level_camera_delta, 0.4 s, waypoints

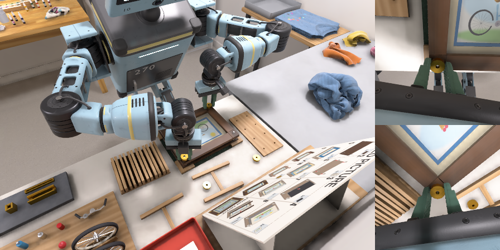R -19 649 427, 0 100 0, 100 0 0, 25. L 82 649 685, 0 100 0, -95 0 -32, 26. Base. Camera 706, -1 75 66, 100 1 0

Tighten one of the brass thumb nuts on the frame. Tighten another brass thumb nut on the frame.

R500500499501603501492 L500500499500602500490 B500500500
